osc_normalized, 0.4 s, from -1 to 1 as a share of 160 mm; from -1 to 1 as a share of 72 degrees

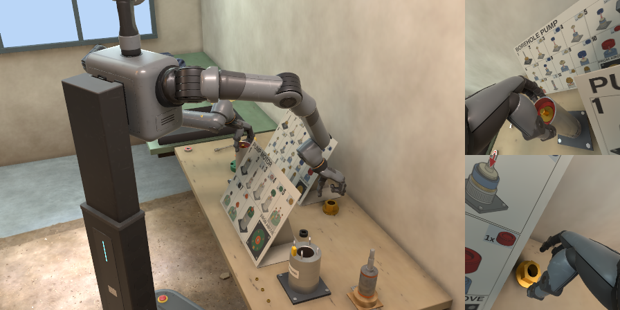R 552 -484 864, -1 0 -100, 60 -80 0, 50, tips 17 1 124, 28 91 125, 6 44 75, -13 40 66. L 494 -94 980, 0 0 -100, -100 4 0, 59, tips 17 -9 124, 27 -84 125, 6 -84 125, -13 -40 66. Base. Camera -847 -1141 1857, 68 56 -48, 63 -78 -2

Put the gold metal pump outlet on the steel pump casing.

[0.000, 0.000, 0.000, 0.000, 0.000, 0.000, -0.03, 0.000, 0.000, 0.000, 0.000, 0.000, 0.000, 0.000, 0.000, 0.000, 0.000, 0.000, 0.000, 0.000, -0.001, 0.002, -0.006, -0.001, -0.603, 0.13, 0.008, -0.091, -0.025, -0.007, 0.062, -0.007, 0.000, 0.059, -0.013, -0.001, 0.002, -0.016, 0.000, 0.000, 0.000]
